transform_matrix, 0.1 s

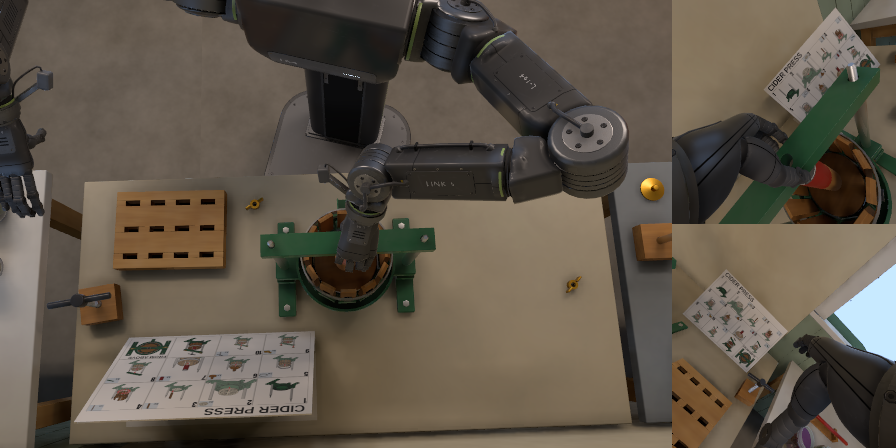R 433 -399 1140, 10 4 -99, 94 34 10, 81, tips 13 -31 89, 18 110 90, 3 111 91, -10 111 88, -26 106 69. L 414 115 1042, -7 -5 -100, -100 -3 8, 33, tips 21 -14 107, 21 -62 106, 2 -58 103, -11 -54 100, -24 -76 91. Base. Camera 591 137 2048, -20 -5 -98, -23 97 0
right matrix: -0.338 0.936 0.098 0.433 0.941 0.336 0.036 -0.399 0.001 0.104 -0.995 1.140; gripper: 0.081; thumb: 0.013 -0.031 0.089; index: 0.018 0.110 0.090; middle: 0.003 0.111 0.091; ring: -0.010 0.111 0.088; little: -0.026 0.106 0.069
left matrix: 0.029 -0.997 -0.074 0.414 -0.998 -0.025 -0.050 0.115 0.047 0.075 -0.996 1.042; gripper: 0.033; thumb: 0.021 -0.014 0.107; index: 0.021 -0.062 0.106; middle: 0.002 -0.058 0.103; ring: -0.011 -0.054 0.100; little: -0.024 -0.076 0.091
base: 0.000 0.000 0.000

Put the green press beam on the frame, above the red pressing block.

right matrix: -0.338 0.936 0.099 0.433 0.941 0.336 0.034 -0.399 -0.001 0.105 -0.995 1.140; middle: 0.003 0.110 0.091
left matrix: 0.028 -0.997 -0.074 0.413 -0.998 -0.025 -0.049 0.114 0.047 0.075 -0.996 1.042; gripper: 0.021; thumb: 0.022 -0.013 0.107; index: 0.021 -0.063 0.106; middle: 0.002 -0.059 0.103; ring: -0.012 -0.055 0.100; little: -0.023 -0.077 0.091
